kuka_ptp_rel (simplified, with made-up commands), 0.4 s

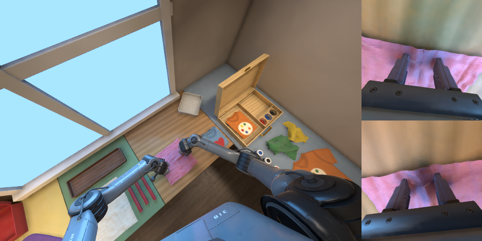R joints 10 17 -44 75 -46 -62 -20, 340 -114 13, 0 0 -100, -96 -27 0, 48. L joints 38 19 -96 77 -51 -41 62, 290 70 13, 0 1 -100, 96 26 0, 48. Torso joints 636. Base. Head -25 67. Camera 214 -24 965, 36 -17 -92, -42 -91 0

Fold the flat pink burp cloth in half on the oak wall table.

R: PTP_REL {A1 -0.01, A2 0.04, A3 -0.06, A4 0.15, A5 0.04, A6 -0.11, A7 0.05}
R: GRIP(45.2)
L: PTP_REL {A1 0.02, A2 -0.01, A3 0.05, A4 0.06, A5 -0.12, A6 -0.05, A7 0.04}
L: GRIP(45.5)
